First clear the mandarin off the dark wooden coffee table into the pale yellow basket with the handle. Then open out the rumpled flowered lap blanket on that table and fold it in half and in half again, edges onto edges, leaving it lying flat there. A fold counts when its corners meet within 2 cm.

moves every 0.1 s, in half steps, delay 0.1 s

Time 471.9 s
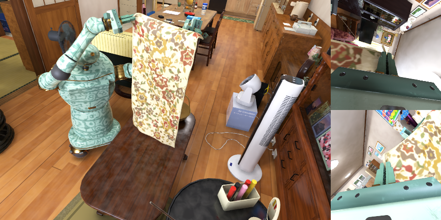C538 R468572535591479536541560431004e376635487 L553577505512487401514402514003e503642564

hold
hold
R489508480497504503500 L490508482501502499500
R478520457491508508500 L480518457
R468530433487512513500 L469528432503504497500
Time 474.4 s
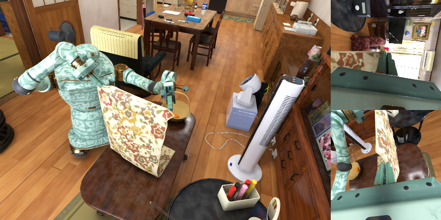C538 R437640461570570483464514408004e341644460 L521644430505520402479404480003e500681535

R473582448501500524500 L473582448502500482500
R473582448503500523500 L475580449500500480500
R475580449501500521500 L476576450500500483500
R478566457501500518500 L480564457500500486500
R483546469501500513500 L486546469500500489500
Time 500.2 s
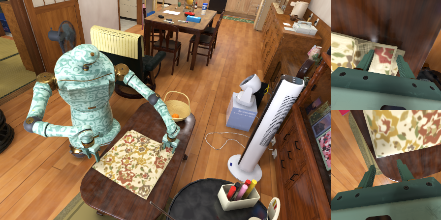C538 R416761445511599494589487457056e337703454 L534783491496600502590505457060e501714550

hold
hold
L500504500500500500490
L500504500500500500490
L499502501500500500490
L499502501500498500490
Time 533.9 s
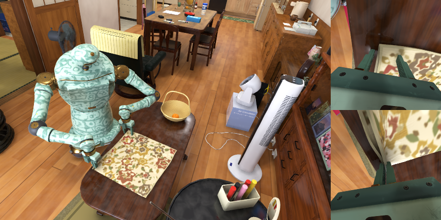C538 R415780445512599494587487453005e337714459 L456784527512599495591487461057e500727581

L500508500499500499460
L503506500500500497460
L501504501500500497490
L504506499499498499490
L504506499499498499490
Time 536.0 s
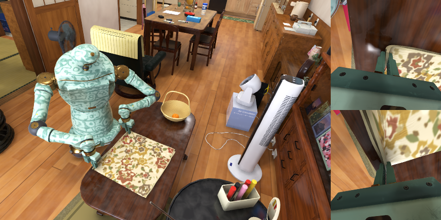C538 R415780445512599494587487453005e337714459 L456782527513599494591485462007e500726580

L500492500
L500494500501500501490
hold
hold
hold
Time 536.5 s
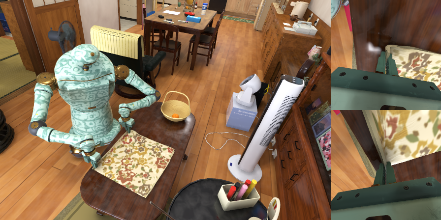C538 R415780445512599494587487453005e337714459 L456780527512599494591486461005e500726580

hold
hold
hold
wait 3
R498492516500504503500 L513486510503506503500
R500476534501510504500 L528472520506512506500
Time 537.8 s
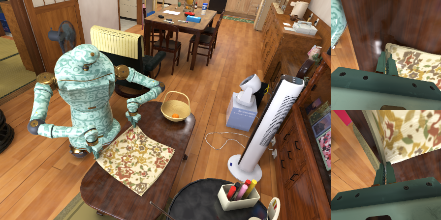C538 R415770459507600496581492442005e339709457 L467768534503600501585498447005e509709590

R504444572506518506500 L555442536513524513500
R505442571506518506500 L552442533513522513500
R504438569506518506500 L551442531511520511500
R504432566506516506500 L545442529508520511500
R505426562506516506500 L538442527504518510500
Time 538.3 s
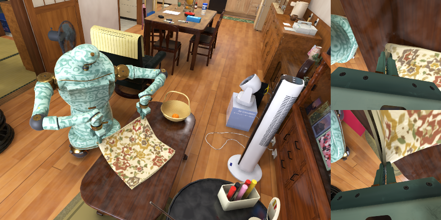C538 R416754478501600499570498429005e347697455 L481752543492599512571514431004e511688603

R505422559504516504500 L535440524504516510500
R504418561504514501500 L534440523504514510500
R504420561506514503500 L532442521503514509500
R504424558504514504500 L532444521503514509500
R504442550503514503500 L530458519501514507500
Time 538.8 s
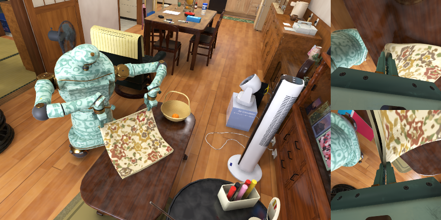C538 R417734495498600502560503420005e356678456 L491736549484597516558522422004e509676611

R505470540503512503500 L525480514501510504500
R506512523 L517514506501506501500
R504546507501502499500 L511540500499504499500
R503556497500502497500 L506546497
R501548496 L503538497
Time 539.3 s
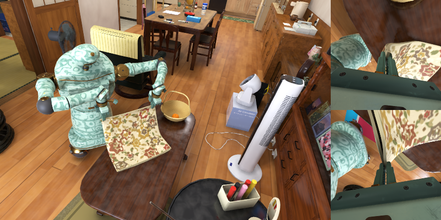C538 R419731503496600504553505415005e361673458 L497735552482597517551524418004e507673614

R500528497 L501522499499500499500
L500508500499500499500
hold
R499498501
hold
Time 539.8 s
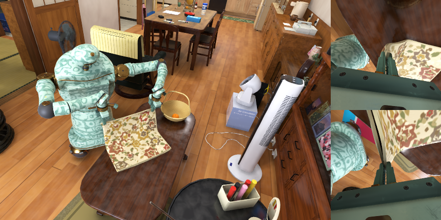C538 R419738503497600504553505415005e361678458 L497741551483597516551523417004e508674613

hold
hold
hold
hold
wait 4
R509504483 L509502486
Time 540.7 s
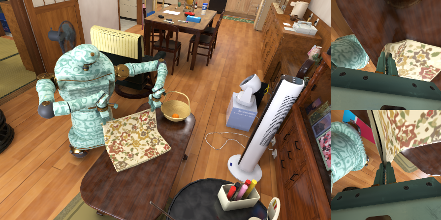C538 R419738503497600504553505415005e361678458 L497740551483597516551523417004e508674613

R519512462499500499500 L519508468501500499500
R529520444499498499500e496530499 L529514449
R534524432e499536501 L536516439501498499500
R539528425 L539520434501498496500
R539532422496498499500 L540524432499498493500
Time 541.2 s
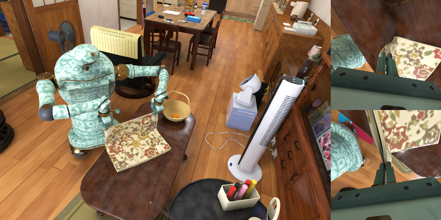C538 R425742492497600504554505416005e361683458 L503743541483597517552524418004e511685603

R540536424493498496500 L541530431493500490500
R541540428493500493500 L543538432489500489500
R539544434493500493500 L540542438489500489500
R536546439492500491500 L537544444489500489500e496532462
R533546445492502491500 L533544451490500490500
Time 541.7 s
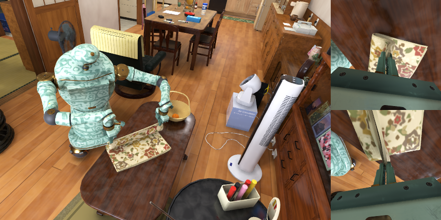C538 R436752472500600501555500416005e364693461 L514753523489599512554516418004e512700588

R529544452493502493500 L529544458493500493500
R524540456493500496500 L524542465
R523538461494500494500 L523540469496500496500
R519532468494500494500 L519532476
R514524477 L516524482
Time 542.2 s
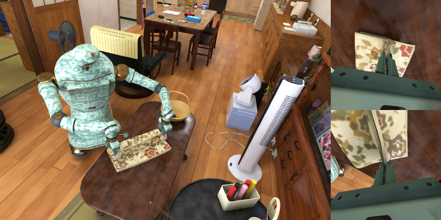C538 R444765460505600496554494416005e369701466 L521765512493599507555510417004e510708578

R509512486 L510512490
hold
hold
hold
R499498499
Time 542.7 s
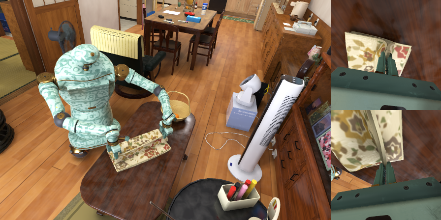C538 R446768457507600495555492417005e371703468 L523768509493600507555509417004e509711575

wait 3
R503504492 L506504494
R509510483500502500500 L510510485500502500500
R513516476 L513516476501502501500
R516518473 L514518472501502501500
R514518475497502500500 L514520472503502503500
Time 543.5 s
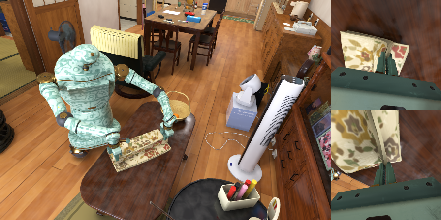C538 R448771454506600496554493416005e374704470 L525771506492599507554511417004e507712570

R513518476496502499500 L514520475504502504500
R510518482496500496500 L511518483506500503500
R506518486494500494500 L509516489504500501500
R503516492 L504518493
R501514496496500496500 L501518499
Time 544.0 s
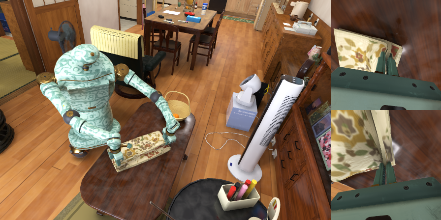C538 R451776449508599494553491416006e380705476 L528775500487598512553517417006e503714557

R501510499 L500514503
L499512504500500500500
hold
hold
hold
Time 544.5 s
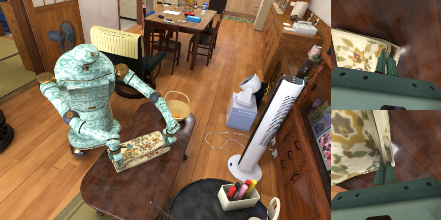C538 R452778449510599493553489416006e380706476 L529777499487598512553517417006e503714556

R500502497499500501540 L499510504500500500534
R500502497499500501540
R501500499499502499540
R501494501499500499512
hold
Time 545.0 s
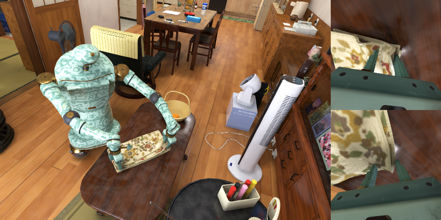C538 R452778448510599493553488416056e380706476 L528778499487598512553517417040e503715556

hold
hold
R499498501
hold
hold
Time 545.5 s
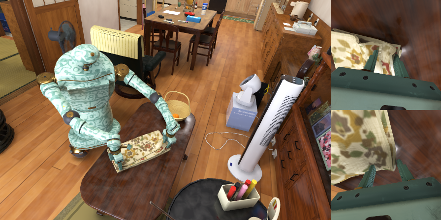C538 R452778448510599492553488416056e380706477 L528778499487598512553517417040e503715556

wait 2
R500486500 L501486501
R499472501 L501472501
R496456501 L497460503497500497500
R494442503 L494452506494500494500
R490434507 L494450511490500490500
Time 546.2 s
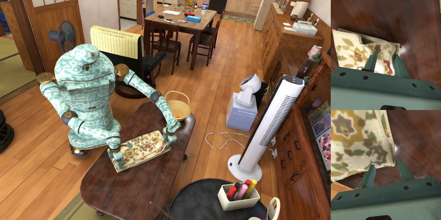C538 R451773448510599492553488416056e378704473 L528773500488599511553516417040e504713558

R486432506e473466467 L493450513487500487500
R486438506 L490458513487500487500
R486452506 L491468511487500490500
R493474504 L496482507
L497494503499500499500
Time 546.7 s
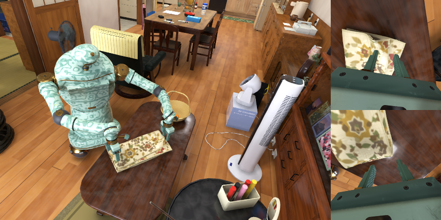C538 R448757449510599492553488416056e371697466 L526761502499600501554501416040e509709572

hold
hold
R499498501
L500502500500498500508
L501518499501492501500
L503536497503486503500
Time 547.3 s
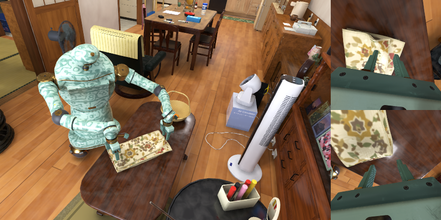C538 R448756449510599492553488416056e371696466 L526761503500600500554500416045e509709572

L501548496504484504500
L500552494506484503500
L499548496504488501500
L500540500
L500534500500498500500
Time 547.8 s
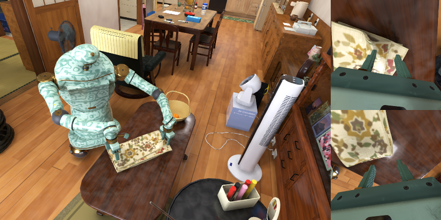C538 R448756449510599492553488416056e371696465 L527774501497600504565505424048e506714567

L500530500
L499524501
L499518501
hold
hold
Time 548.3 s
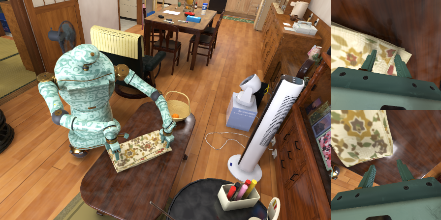C538 R448755449510599492553488416056e371696466 L527781501497600504565505424048e504717566

hold
hold
L499506501500500500490
L499506501500500500490
L499504501500500500490
L499504501500500500490
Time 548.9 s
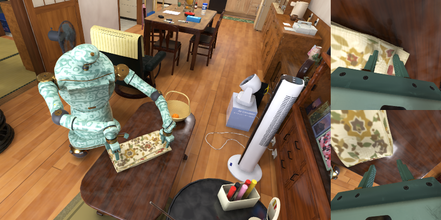C538 R448756450510599492553488416056e371696466 L527781501497600504565505424040e504717566

L500504503500500500490
L500504503500500500490
L500506503500500500490
L500506503500500500490
L500508506501502499490
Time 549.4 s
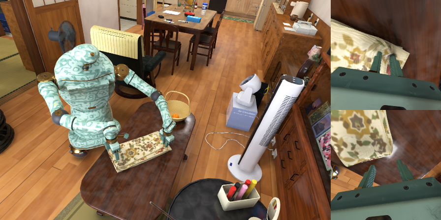C538 R448756449510599492553488416056e371696466 L527781501496600503566505425022e504717566

L500508506501502499490
L501508504501500499490
L501508504501500501490
L501508504501500501490
hold
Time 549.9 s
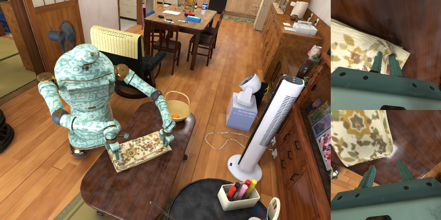C538 R448755450510599492553488416056e371696466 L526781501496600503566505425019e504717566

hold
hold
L503508506
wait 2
L503504506
L503502506
L503502506
L501502501500502497495
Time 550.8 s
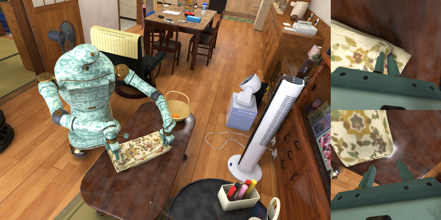C538 R448756450510599492553488416056e371696466 L527780501496600504566506425010e504717566

L501502501500500497495
hold
hold
hold
L500502500500502500490
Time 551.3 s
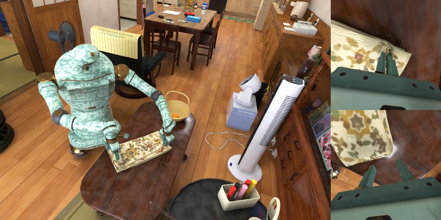C538 R448755449510599492553488416056e371696465 L527780501497600504566505425005e504717566

hold
hold
hold
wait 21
L500498500
L501490499
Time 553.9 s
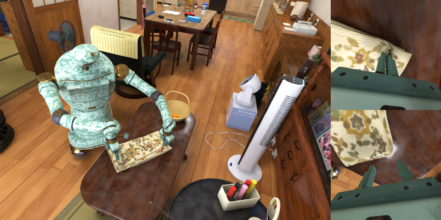C538 R448756449510599492553488416056e371696465 L527780501496600504565506425004e504717566

L503484497
L503478497
L501478499
L501482499
hold
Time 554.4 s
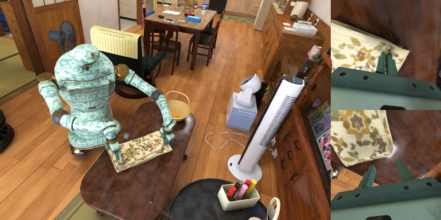C538 R448756449510599492553488416056e371696465 L527776501497600504565505424004e505715566

hold
hold
hold
L497500506500504500500
L496502507499510501500
L493502507499512501500
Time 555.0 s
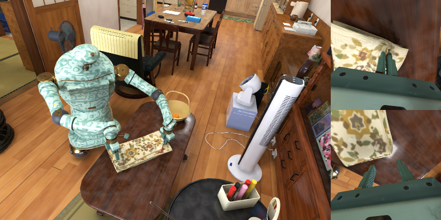C538 R448756449510599492553488416056e371696466 L527776501496600504564505423004e505715566

L494502506500510500500
L497502506500506500500
hold
L499500501
hold
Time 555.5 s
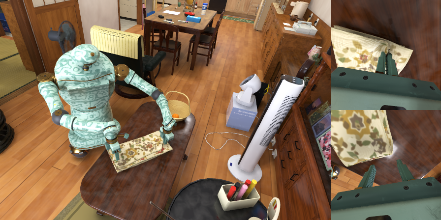C538 R448756449510599492553488416056e371696466 L526776502496600504559505420004e506715568

hold
hold
hold
hold
L500496497
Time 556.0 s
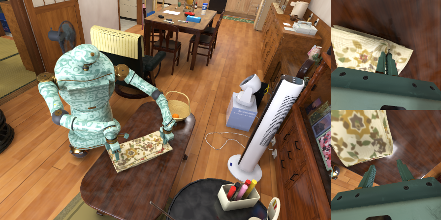C538 R448756449510599492553488416056e371696466 L526776502496600504559505420004e506715568

L501494496
L504492493
L506492492
L504492493
L503494494499502499500
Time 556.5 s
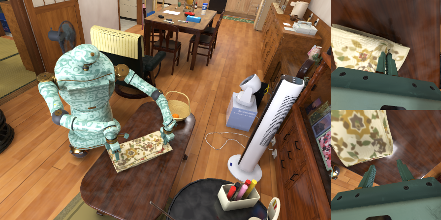C538 R448756449510599492553488416056e371696466 L527775500496600504559506420004e505715566

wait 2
L500498500
hold
L500498500500500500540
L499498501500500500540
L499498501500500500540
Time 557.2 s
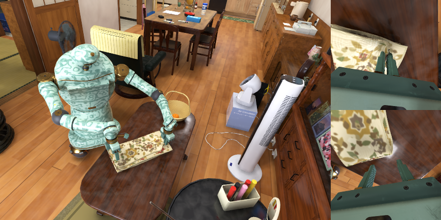C538 R448756449510599492553488416056e371696466 L527775499496600503559505419021e505715565

L499498501500500500536
hold
L500498500
hold
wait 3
L500484500
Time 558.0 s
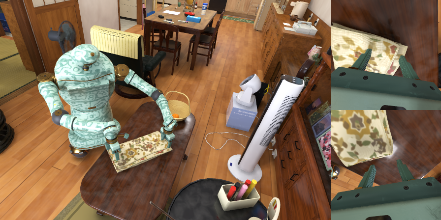C538 R448756449510599492553488416056e371696466 L527775499496600503559505419073e505715565

L501470496499502499500
L509458486497504497500
L511454477496506496500
L513458473496506496500
L513466473496506496500
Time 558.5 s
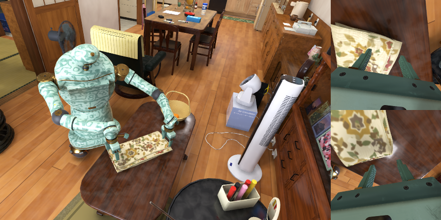C538 R448756449510599492553488416056e371696466 L529767497498600502557502418073e506712564

L507482484
L501492496
hold
L500498500
hold
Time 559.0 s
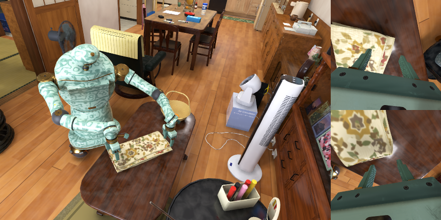C538 R448756449510599492553488416056e371696466 L531762493500600500555500416073e506710561

L500502500500500500475
L501514501506500503500
L504528501513498507500
L507542499517498511500
L509548497517498511500
L507548499515498510500
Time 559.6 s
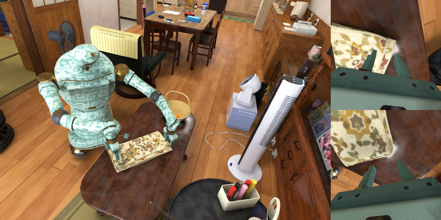C538 R448756449510599492553488416056e371696465 L532769493494600508555510417048e503711553

L504542499513498507500
L503534500
L500526500503500500500
L501520501
L500514500
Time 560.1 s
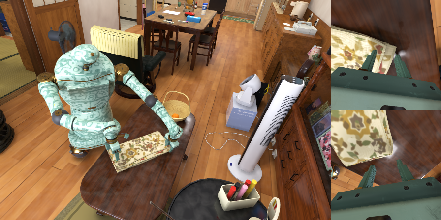C538 R448756449510599492553488416056e371696466 L533780493488598517555521419048e496710538

L500506500500500497497
L500502500
hold
hold
hold
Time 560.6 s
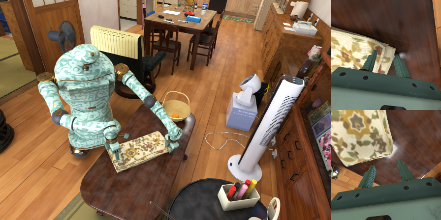C538 R448756449510599492553488416056e371696466 L533782493488598518555521420045e494710536

hold
L500500500500500500496
hold
L500500500499500499496
L500500500
L500500500499500501496
hold
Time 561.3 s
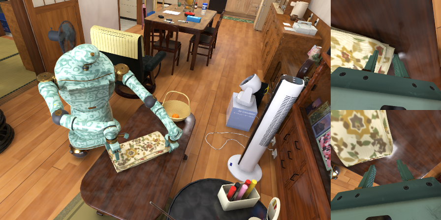C538 R448756449510599492553488416056e371696466 L533782493489598518555521419039e494710537

L500500500499500499496
L500500500
L500500500500500500496
hold
hold
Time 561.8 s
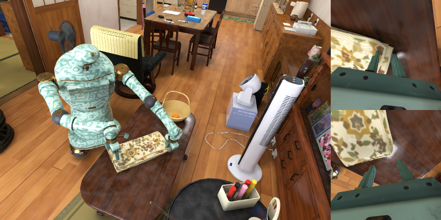C538 R448756449510599492553488416056e371696466 L533781492488598517555521419031e494710536

L499502501
hold
hold
hold
hold
L499500501499500499495
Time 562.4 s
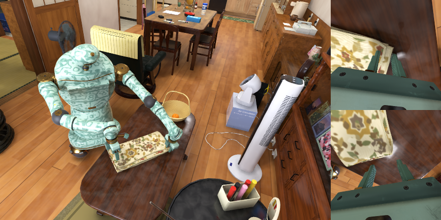C538 R448756449510599492553488416056e371696466 L533782492488598517555521419030e494709536

hold
L499500501500500500495
hold
L500502503500500500495
hold
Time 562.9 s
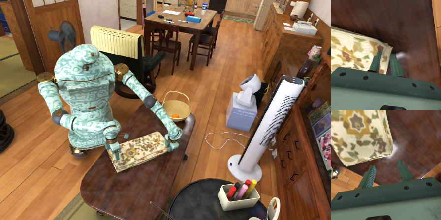C538 R448756449510599492553488416056e371696465 L533781492489598517555521419022e494710537

L500502503500500500495
hold
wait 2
L499504501500500500496
hold
hold
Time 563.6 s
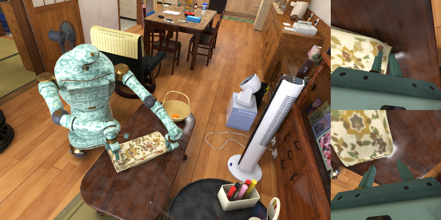C538 R448756449510599492553488416056e371696466 L533781492488598517555521419019e494710536

hold
L499500504
L497496506
L497498508
hold
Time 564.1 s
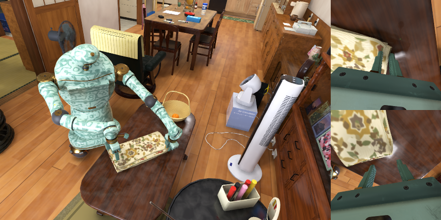C538 R448756449510599492553488416056e371696466 L533780492489598517555521419018e495710538

L497502506
hold
hold
hold
L500496503
L501490501
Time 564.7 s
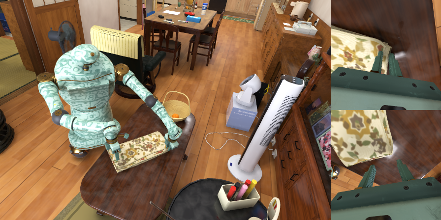C538 R448756449510599492553488416056e371696466 L533780493489598517555521419018e496711540

L499480501497500500500
L494470503494500497500
L486454508489502491500
L482454510487502493500
L487472507
